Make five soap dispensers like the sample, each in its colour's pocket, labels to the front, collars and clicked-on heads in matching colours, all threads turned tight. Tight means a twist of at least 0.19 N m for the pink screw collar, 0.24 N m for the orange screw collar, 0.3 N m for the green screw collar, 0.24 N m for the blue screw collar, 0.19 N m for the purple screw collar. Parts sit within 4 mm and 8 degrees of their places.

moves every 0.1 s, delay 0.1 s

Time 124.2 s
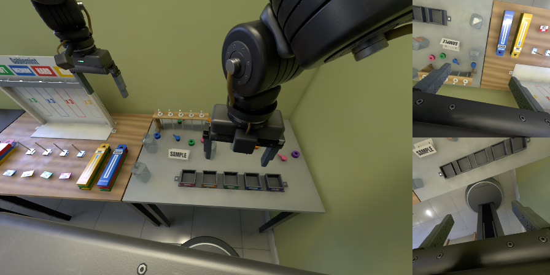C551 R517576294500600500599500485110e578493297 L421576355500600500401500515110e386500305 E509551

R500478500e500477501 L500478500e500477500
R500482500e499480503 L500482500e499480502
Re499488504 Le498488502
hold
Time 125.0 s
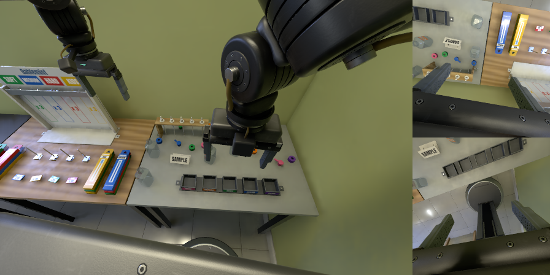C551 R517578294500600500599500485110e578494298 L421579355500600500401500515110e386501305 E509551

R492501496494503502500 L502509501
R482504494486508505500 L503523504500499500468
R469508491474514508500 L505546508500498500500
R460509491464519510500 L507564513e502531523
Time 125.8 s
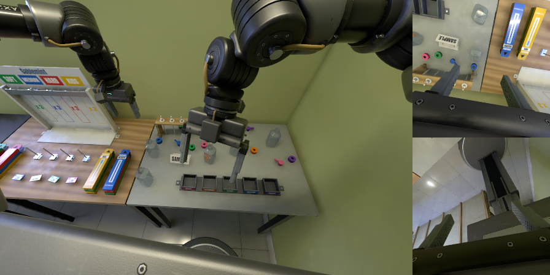C551 R499581289479583448590496457110e578519312 L425607360500600500401500512078e387517316 E509551

R472505494453515504500 L509576512501497500500e509562523
R474505495451514504500 L509574512501497500500
R477508495451512504500 L506560510
R480509495451510504500 L505540508501499499500
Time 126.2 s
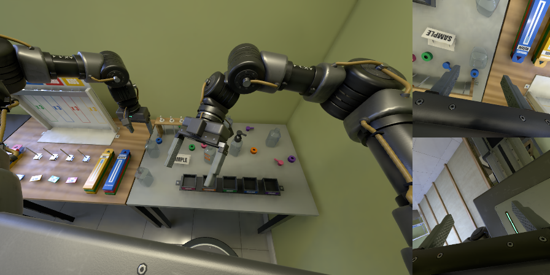C551 R488583287460538416580470448110e578553318 L428636365499600499400499508078e391539326 E509551

R482511494451509504500 L504519504
R483513492450508503500
R484516492450507502500
R485520492450506501500
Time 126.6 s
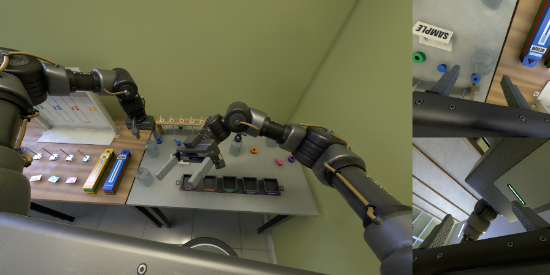C551 R480587286449481416576445466110e577594309 L430647367500600500400500507078e393547328 E509551

R485523491452506499500
R485526488452506497500
R483529484452506495500
R481531480452505492500e478556378
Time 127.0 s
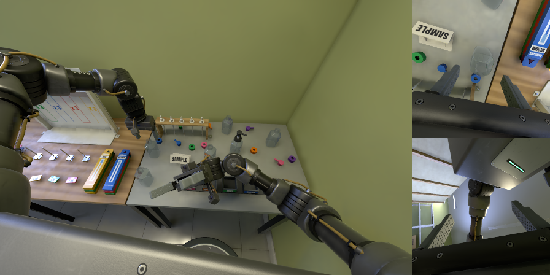C551 R475595282443437447575433500110e571630279 L430647367500600500400500507078e393547328 E509551

R478530476452503488500
R476530473452502485500
R475527469452500483500
R477524467454498483500
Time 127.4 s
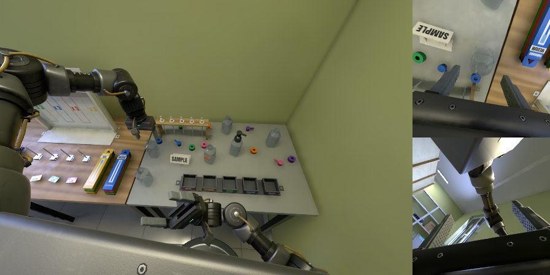C551 R467606275432427495566435539110e564647234 L430647367500600500400500507078e393547329 E509551

R483518471463498486500
R490513478474498490500 L500500500
R495507488487499494500
hold
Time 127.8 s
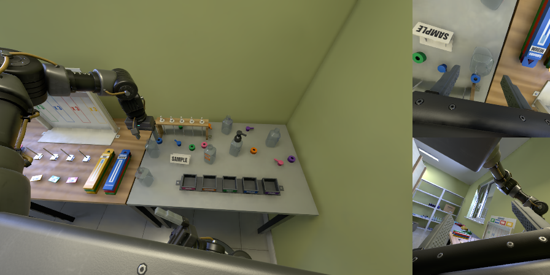C551 R460614264419446525554451569110e560644201 L430647367500600500400500507078e393547329 E509551

hold
hold
hold
L500511499
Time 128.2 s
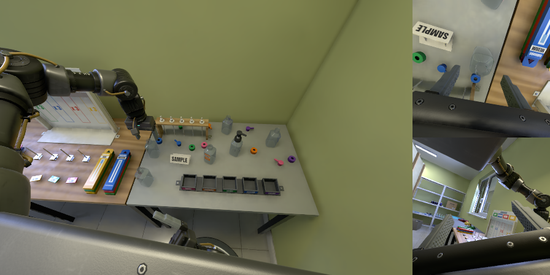C551 R460614263418450527552453571110e560643198 L430648367500600500400500507078e393547328 E509551

L500523500
L500538500
L500542501500501500500
L500537500e510523505
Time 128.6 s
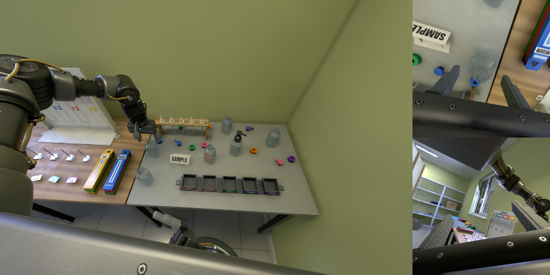C551 R459614263418450527552453571110e560643198 L429655367500600500400500507078e395552329 E509551

L500524500500500500473e508514504
L501511500
hold
hold
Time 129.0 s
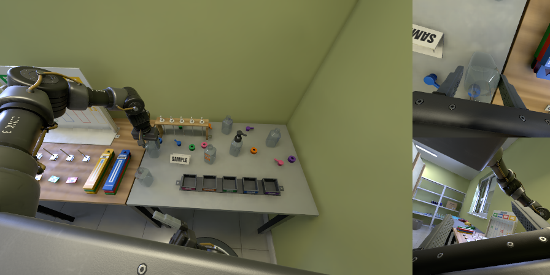C551 R459614263418450527552453571110e560643198 L430666367500600500400500507058e398558331 E509551

hold
hold
L501490499500501500500
L503480498500504500500
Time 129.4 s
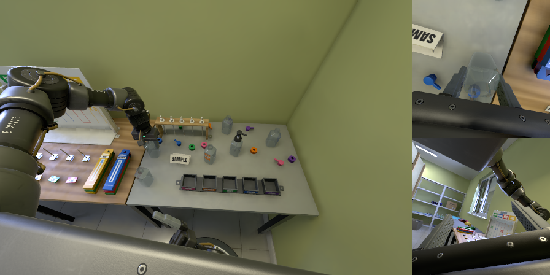C551 R460614263418450527552453571110e560643198 L430666367500600500400500507054e398558331 E509551

L508470497500511500500
L514468494500519500500
L522471490500530500500
R501500500 L529478487500539500500e513478505
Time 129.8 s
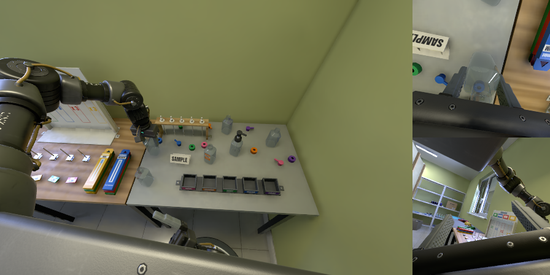C551 R460614263418450527552453571110e560643198 L432657366500600500402500520054e397552330 E509551

L537487483500550501500e519488508
L542493481500557500500
L545499479500561500500
L546501479500562500500
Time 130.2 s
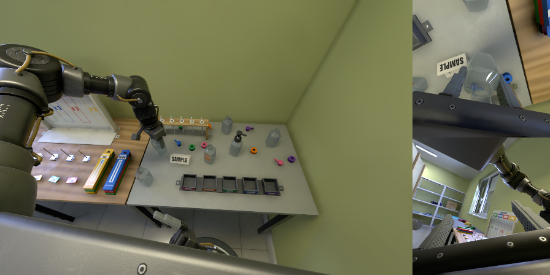C551 R460615263418450527552453571110e560644198 L445651360500600500430500572054e402547333 E509551

L546501479500563500500e539492511
L546501479499563500500e540493510
L546501479499563500500e536500508
L546501478500563500500
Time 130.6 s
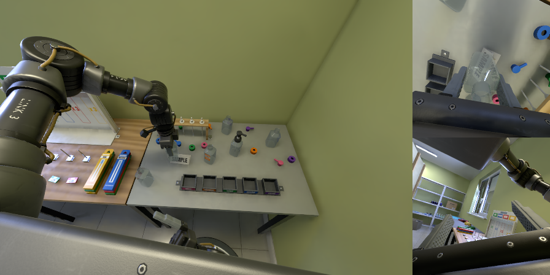C551 R460615263418450527552453571110e560644198 L462651353500600500504500600054e416545337 E509551

L545501479500563499500
L546500479500564499500
L546502479500563500500e549493502
L546502479500562500500e553491499
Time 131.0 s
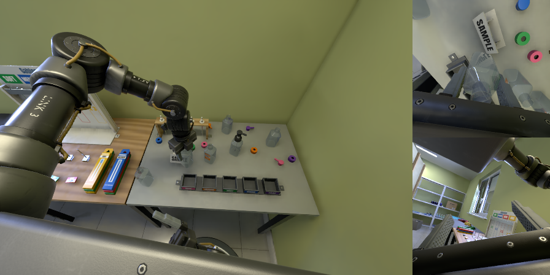C551 R460614263418450527552453571110e560643198 L479651345500600500577500564054e431544339 E509551

L547501479500563500500
L547501479500564499500
L546501479500564499500e546502493
L546501479500564499500e545502491
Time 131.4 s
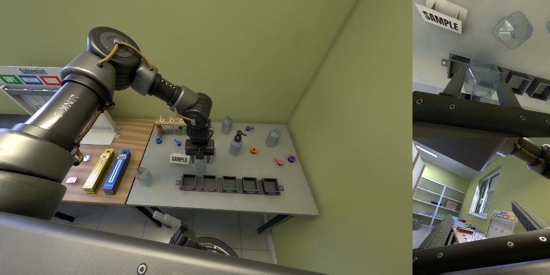C551 R460614263418450527553453571110e560643198 L496652337500600500599500489054e450541338 E509551

L546501478500563500500e547500488
L546501479500563500500e545505487
L545501479500562500500e538511488
L542501480500558499500e531519489
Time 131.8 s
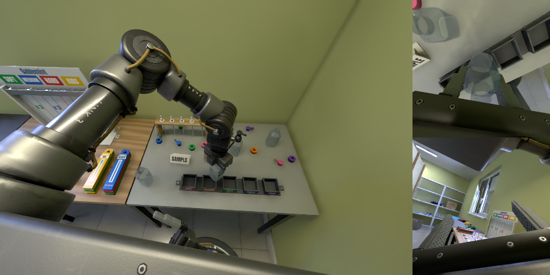C551 R460614263418450527552453571110e560643198 L514652329500600500559500419054e468542334 E509551

L532501485500546499500e523515491
L522501490500532499500
L511500495500517500500
hold
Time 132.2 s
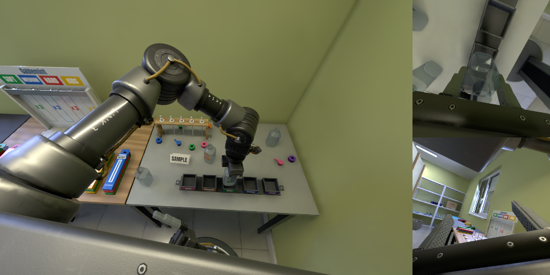C551 R460614263418450527552453571110e560643198 L527652323500600500500500400054e477547330 E509551

hold
hold
hold
hold
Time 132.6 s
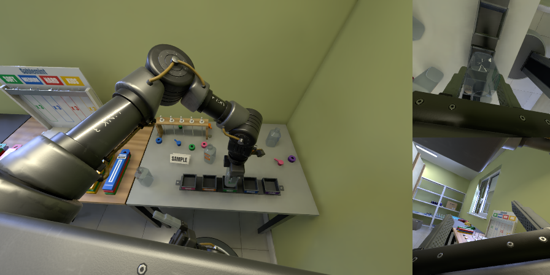C551 R460614263418450527552453571110e560643198 L528653322500600500494500400054e479547329 E509551

L500507500e498510502
L500515500e498520502
L500522500e499526501
L501524500
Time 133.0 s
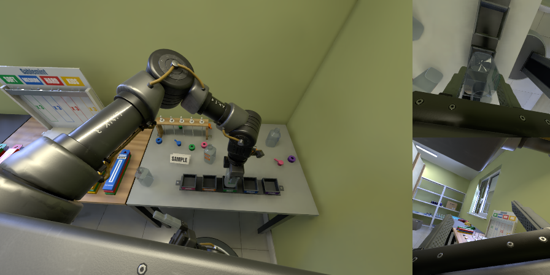C551 R460614263418450527552453571110e560643198 L528656322500600500495500400054e478551330 E509551

L500521500
L500515500e500515499
L500509500e497511500
L500503500
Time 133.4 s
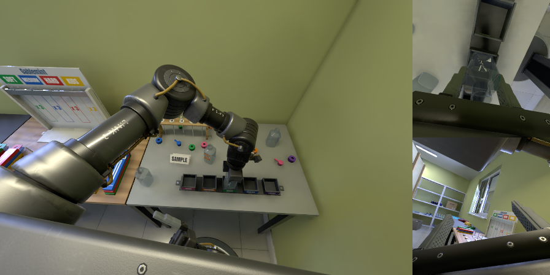C551 R460614263418450527552453571110e560643198 L528663322500600500495500400054e479558329 E509551

hold
hold
hold
L500500500500500500518
hold
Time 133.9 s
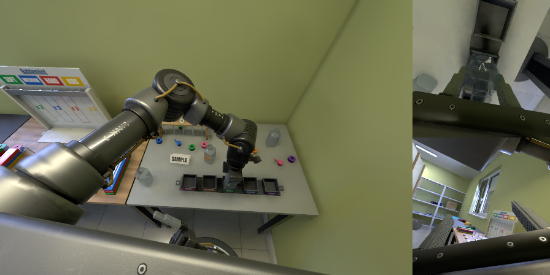C551 R460614263418450527552453571110e560643198 L528664322500600500495500400054e478560330 E509551

hold
hold
hold
hold
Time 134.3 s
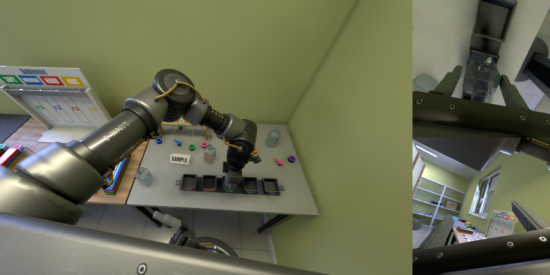C551 R460614263418450527552453571110e560643198 L528664322500600500495500400072e478560330 E509551

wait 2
L500490500
L500477500
L500460501
L498450502500498500506
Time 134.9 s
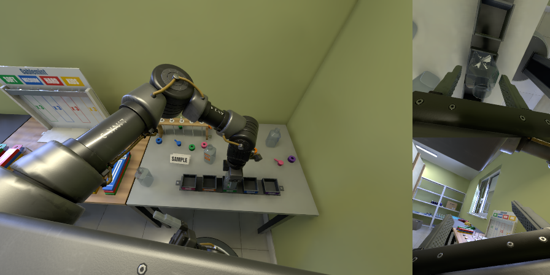C551 R460614263418450527552453571110e560643198 L528659322500600500495500400072e478557330 E509551

L495450508500493500500
L490460515500486500500
L483474527500476500500
L476486537500466500500
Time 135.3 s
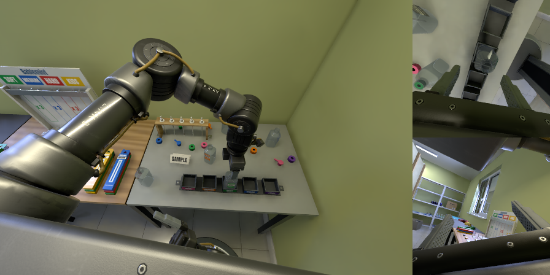C551 R460614263418450527552453571110e560643198 L525642326500600500506500400078e473545332 E509551

L471500547500458500500
L467510552500454500500
L466517554500452500500
L467518552500453500500
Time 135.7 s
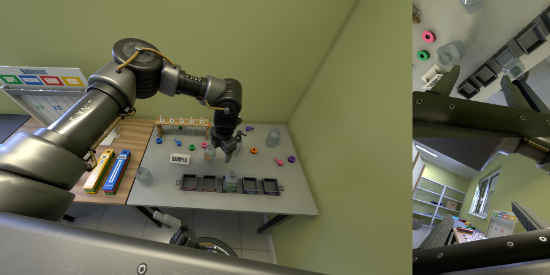C551 R460614263418450527552453571110e560643198 L515642344500600500557500418078e461546336 E509551

L475515540500463501500
L482510528500475501500
L492504514501487500500
L497501505
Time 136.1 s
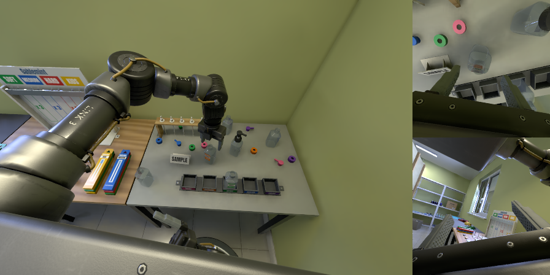C551 R460614263418450527552453571110e560643198 L506647358500600499587500451078e455553337 E509551

hold
hold
hold
L500511500500502500500
L500523500500503500500
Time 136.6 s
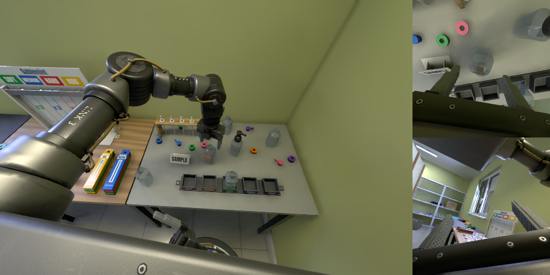C551 R460614263418450527552453571110e560643198 L505648359500600500588500453078e454553338 E509551

L500538500499503500500
L500543500
L500538500500501500500
L500525500501501500473
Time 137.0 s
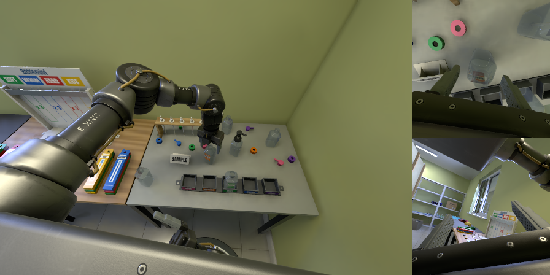C551 R460614263418450527552453571110e560643198 L505661359500600499587500450078e457564337 E509551

L500511500501500500500
hold
hold
hold
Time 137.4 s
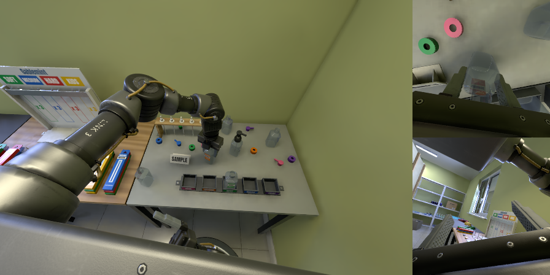C551 R460614263418450527552453571110e560643198 L505666359500600500587500450054e457566336 E509551

hold
L500489499
L500478496500499500500
L500468488500495500500e488476504
L499467477500491500500e487476505
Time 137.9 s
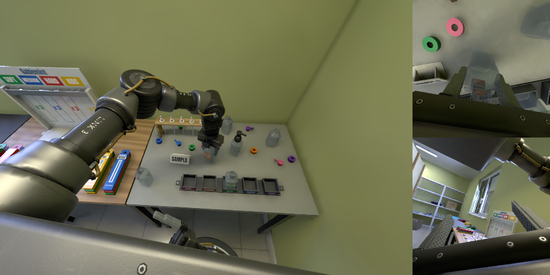C551 R460614263418450527552453571110e560643198 L505661358500600500587500451054e456563337 E509551

L499473463500486500500
L499483452500482500500
L498495440499477500500e490502501
L498502436499475500500e500502500
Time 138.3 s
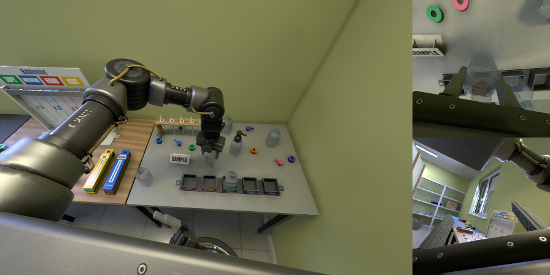C551 R460614263418450527552453571110e560643198 L505652343500600501595500468054e451557338 E509551

L498505444499479500500e506504499
L499504459499485501500e505506499
L500501479499492500500e504505499
Le501500500
